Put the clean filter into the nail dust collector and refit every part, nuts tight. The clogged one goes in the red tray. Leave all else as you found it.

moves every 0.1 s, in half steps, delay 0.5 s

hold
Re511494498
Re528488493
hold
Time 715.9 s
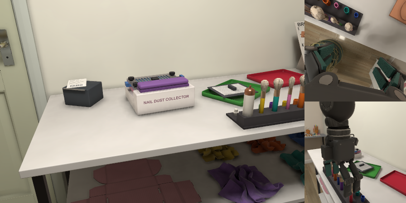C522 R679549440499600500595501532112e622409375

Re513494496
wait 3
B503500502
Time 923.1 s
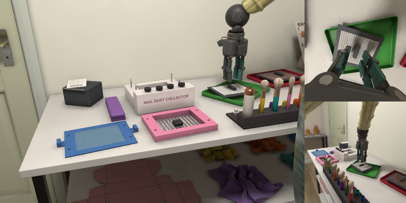C522 R578578503500600500596500529026e670448471

R500512498e497506506
hold
hold
R500498500500500500482
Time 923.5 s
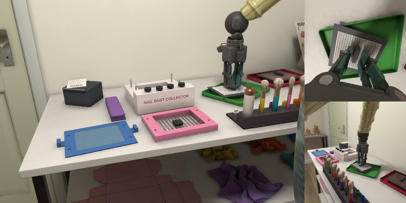C522 R578584504500600500596500529027e667451473

hold
hold
hold
hold
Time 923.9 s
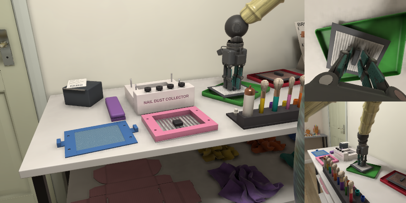C522 R578586504500600500596500529027e667452474

hold
R500488500
R500474500
R498452498
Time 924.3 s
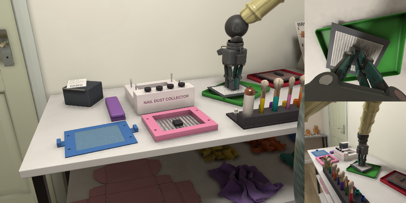C522 R579585504500600500596500529012e667452474

R498432498e524478478
R494414499e527476474
R486408500e517472473
R464420498e489474482
R440440495e461478493
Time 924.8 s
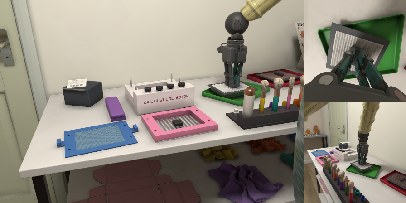C522 R579580504499600500596500529012e669449472

R419464496e432484504
R403482497e415492511
R397494496500498500500e406500514
R395498496e406504512
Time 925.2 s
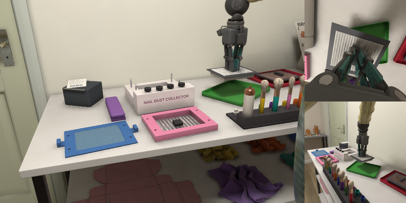C522 R573560503500600500596500529012e672443467

R397500494e409506510
R397500494e411508509
R396500494e411512507
R395500496e412516503
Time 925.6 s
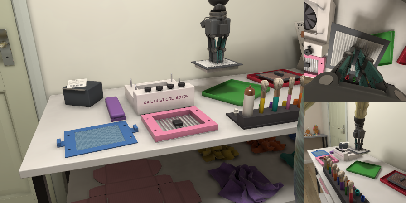C522 R555556503501600500596499529012e654441468

R397500496e413518501
R399500496e413520499
R401500495e418520495
R410502494e424524495
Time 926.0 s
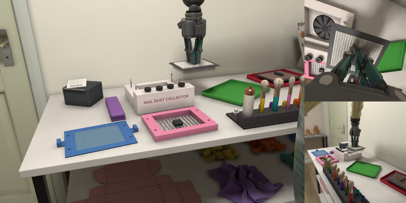C522 R529556501501600500596499530012e633443470

R434514496e441524498
R456528498
R480548500
R494562501
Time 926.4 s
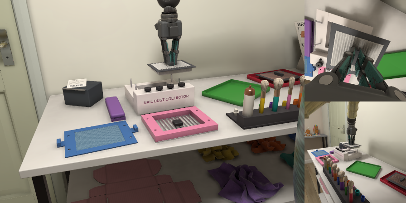C522 R510556500501600500596499530012e613448470

R500554498
R502534500e496516509
R502514500
hold
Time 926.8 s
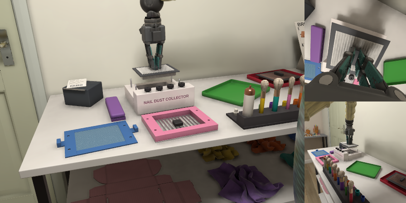C522 R499565500501600500596500529012e602453470

hold
hold
hold
R500500500500498500500
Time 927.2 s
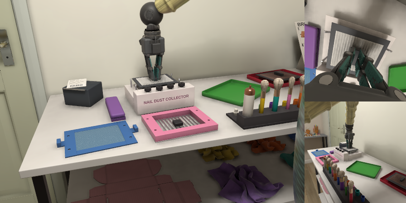C522 R499571500500600500596500530012e600457472

hold
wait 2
R500502498
R500504498
R500506500
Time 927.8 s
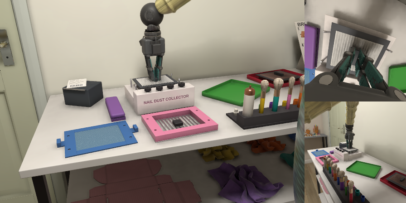C522 R499571500500600500595500530012e601457472

R498508500
R498510500
R500508500
R500508500
R500508498
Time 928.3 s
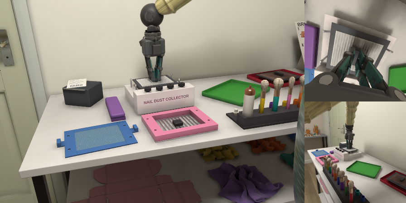C522 R499572500500600500595500530012e600457472

R500510498
R500508500
R500508500
R500508498
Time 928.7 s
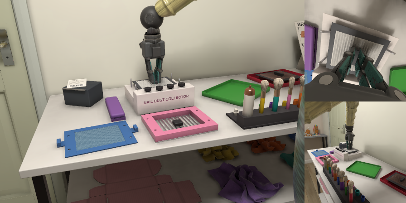C522 R499574500500600500595500530012e600458472

R500510498
R498508500
hold
hold
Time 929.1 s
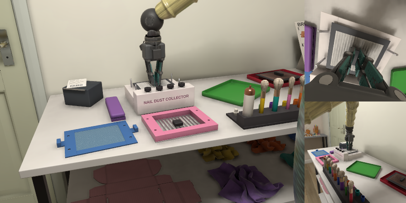C522 R499576500500600500595500530012e599459473

R500500500
hold
hold
hold
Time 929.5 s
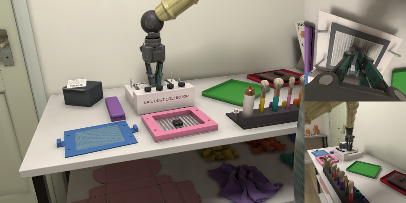C522 R499578500500600500595500530012e598460473

R500500500500500500510
hold
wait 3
R500490498
R500478498
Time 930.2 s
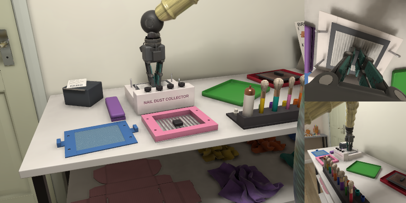C522 R499578500500600500595500530023e599460473

R503456492
R509436483500500500531
R522436465e536452482
R536454444e544452481
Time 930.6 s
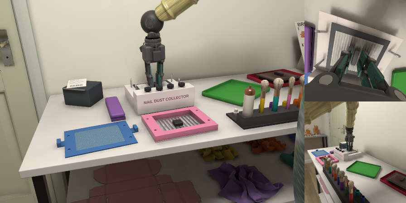C522 R499577500500600500595500530023e599459473

R549476428e545450477
R556490416e541450475
R559496411e539452474
R561500411e537454472
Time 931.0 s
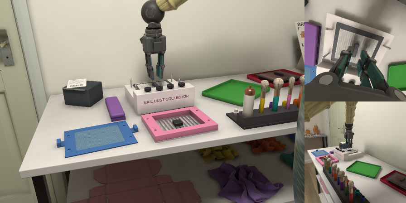C522 R502565494500600500595500530053e604451469

R561502411e534456469
R559500409e532458469
R559502409e528462468
R561510411e522466467
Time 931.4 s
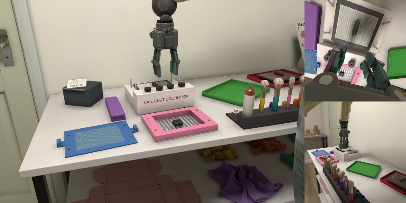C522 R513562479500600501595500530054e613440464

R552528424e505476474
R541548438e482490485
R528566456e462504495
R517576475e449518503
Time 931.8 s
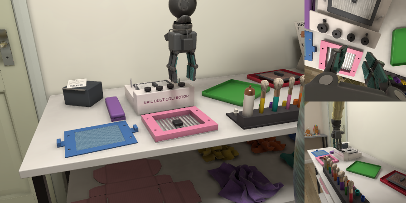C522 R526563459499600501595500530054e620430456

R506564489e454520506
R500542498e468516507
R500520500e483508503
Re494502501
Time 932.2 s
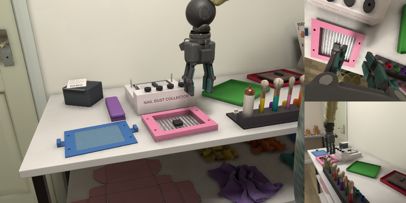C522 R536572445500600500595500530054e617427452

hold
hold
R500500500
hold
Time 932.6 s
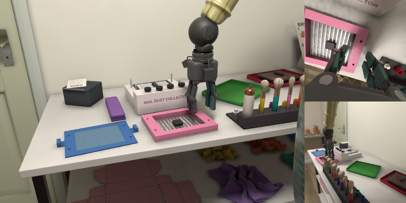C522 R536583444500600500595500530054e609430453

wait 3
R500500500
hold
hold
R500512500500500500492
R502522502
R502528502
R502528500e477514504
R500526500e479512502
R498522500e482510501
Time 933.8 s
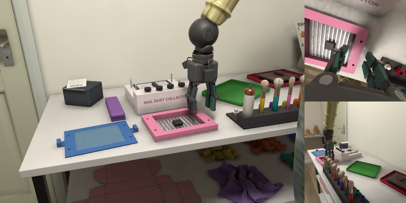C522 R536583444500600500595500530053e608431453

R500512500e490506500
Re496500499
hold
R500500498500500500477
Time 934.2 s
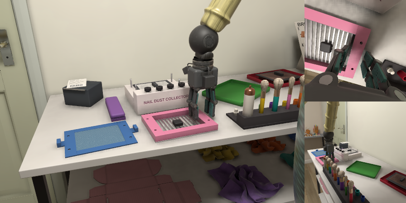C522 R537589444500600500595500530046e604433454

hold
hold
hold
hold
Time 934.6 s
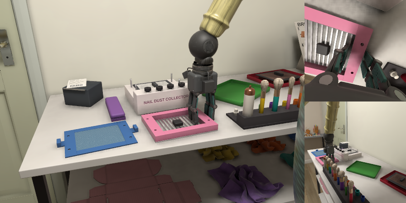C522 R537591444500600500595500530046e602434454

hold
R500490500
R498476500
R498454500e541482499
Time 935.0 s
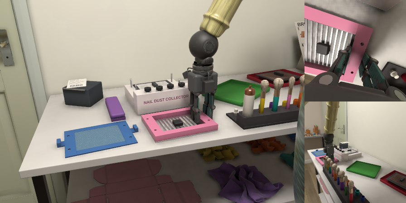C522 R537592444500600500595500530031e602434454

R500434500e559476498
R499416504e570472494
R496410509e574474495
R492420525e564486503
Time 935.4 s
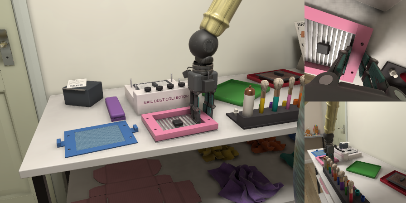C522 R537588444501600500595499531031e603433453

R486436546e550500513
R479460569e534514524
R476478587e519526532
R473490593e508532536
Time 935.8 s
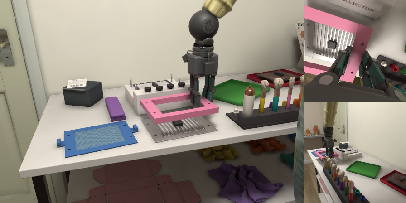C522 R536572445500600500595500531031e618427452

R473496595e500534535
R473500595e494536532
R473500595e492538531
R473500597e490538531
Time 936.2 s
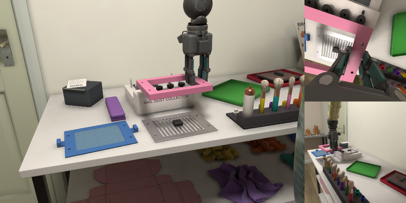C522 R532562459501600499595500531031e625430457

R473500595e487538530
R474500591e485536528
R475502583e483536525
R481510564e484532520
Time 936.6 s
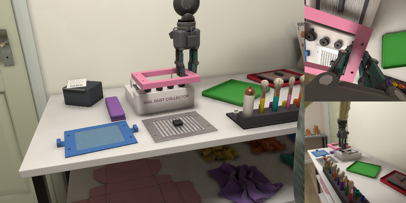C522 R527562480501600499595500530031e625438464

R487522540e485526516
R495526519e490518510
R497522506e495512507
R500512500
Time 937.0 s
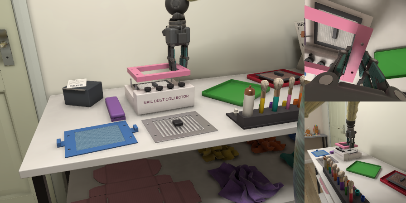C522 R521562501501600499595500530031e621447471

hold
hold
hold
hold
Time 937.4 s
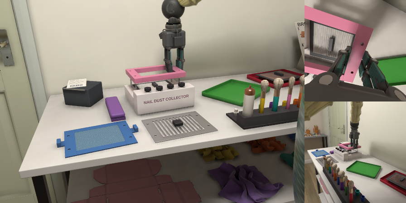C522 R519567507501600500595500530031e618451474

R498500500
R498504500
R500506498
R500508498
R500508500
R500508500
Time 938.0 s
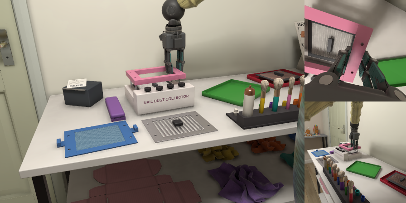C522 R519568507500600500595500530031e618452474

R500508500500500502500
R500508498
R498508498
R498508500
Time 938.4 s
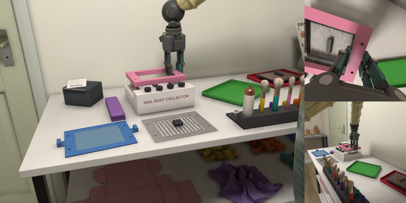C522 R519570507500600500595500530031e617452474

R500508500
R500508500
R500510498
R498510498
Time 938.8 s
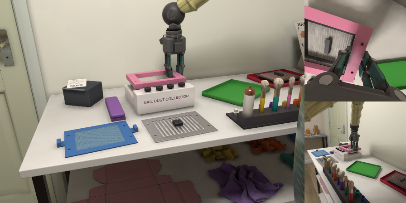C522 R519572507500600500595500530031e617453475

R498508500
R500508500
R500510498
R500510498
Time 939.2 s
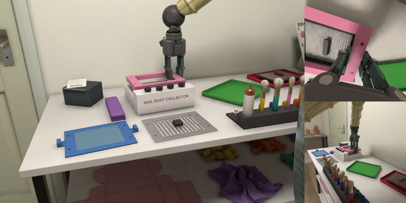C522 R519575507500600500595500530031e616454475

R500508500
R500508500e501508506
R500498500
hold
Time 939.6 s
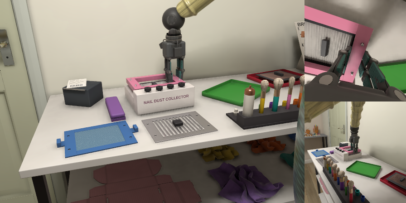C522 R519577507500600500595500530031e615455475

hold
hold
hold
hold
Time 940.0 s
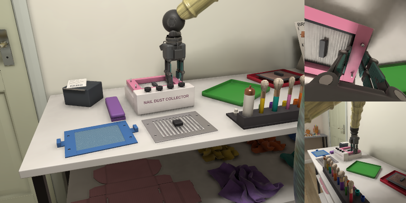C522 R519578507500600500595500530031e615456476

R500498500500500500510
R500500500
hold
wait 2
R498492498
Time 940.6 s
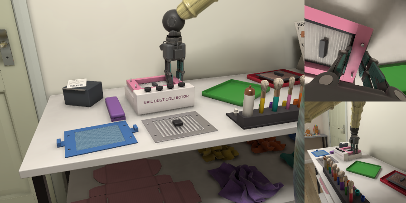C522 R519578507500600500595500530040e615456476

R498480498
R497460495
R496442489500500500492
R488438474
R477448455
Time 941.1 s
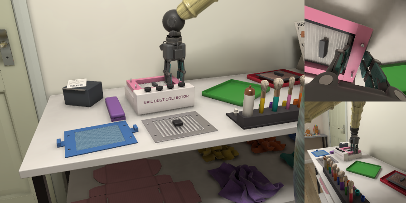C522 R519578507500600500595500530041e615455476

R467468435e480474474
R459486420e468480474
R457496413e459480470
R455498411500498500500e457480470
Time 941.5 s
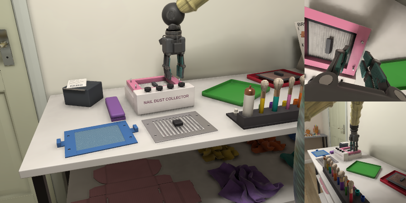C522 R519568505500600500595500530036e617449472

R453500408e455484470
R455500409e453484467
R455500411e453486467
R455498411e453486465
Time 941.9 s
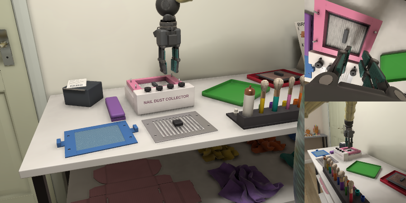C522 R511562490500600500595500530033e610443465

R455500411e452488463
R455500411e452490463
R455504411e450494463
R457510413500498500500e448496462
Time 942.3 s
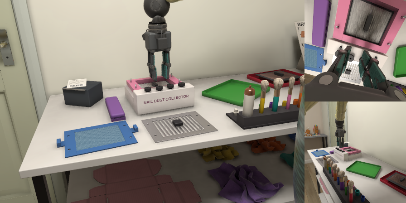C522 R501563470500600501595500531033e600440458

R461524422
R468544438
R479560458
R490568476e462532499
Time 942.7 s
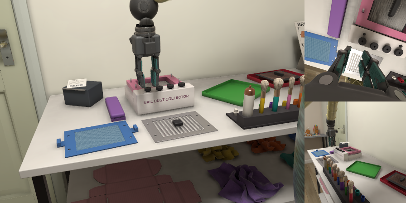C522 R491563450500600501595500531033e588437449

R496560489e472532507
R500542498e483520505
R500522500e491510503
Re498502502
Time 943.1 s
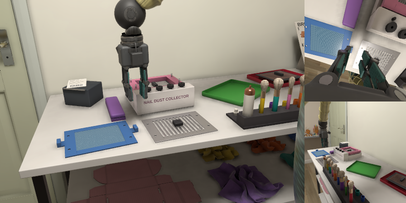C522 R483572434501600501595499532033e576440442

R500500500
hold
hold
R500502500500500500492
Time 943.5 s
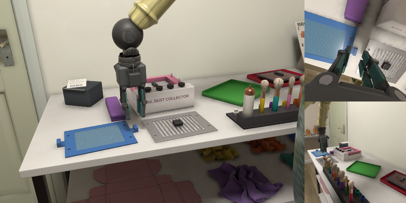C522 R482581432500600500595499532033e571445443

R500512500
R500524498
R500532498
R500534500
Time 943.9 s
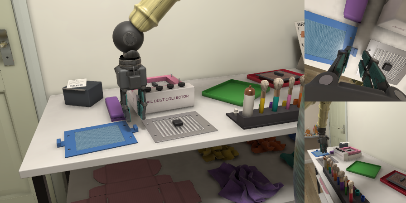C522 R482582432500600500595500532033e571445443

R500530500
R500524500
R500512500
R500504500
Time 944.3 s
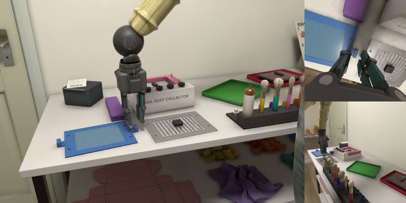C522 R482587432500600500595499532025e569447443

hold
R500500500500500500475
hold
hold
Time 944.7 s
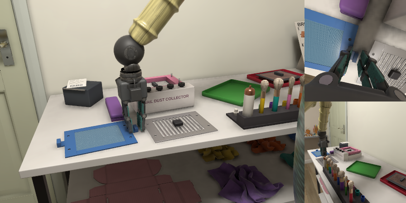C522 R482592432500600500595500532025e566449443

hold
hold
hold
hold
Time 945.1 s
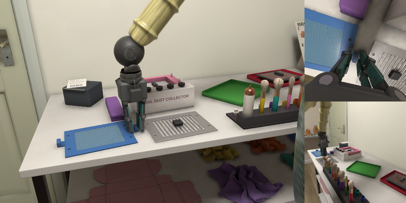C522 R482592432500600500595500532011e566449443

hold
R500490500
R500476500
R500452498e528478505
R502432498500500502500
R502414502
R505406509
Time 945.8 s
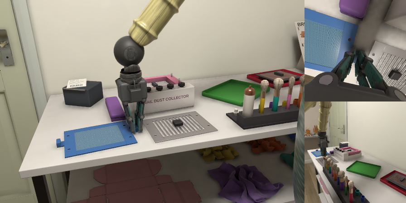C522 R482591432501600500595499532010e566449443

R512416522e554468514
R525434543e558480527
R537458566
R545476579
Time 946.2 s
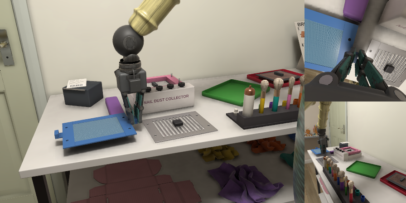C522 R482580432500600501595500532010e573442442

R548488584e558504541
R550496586500502500500e557508543
R551500588e554510540
R551500588e555510536
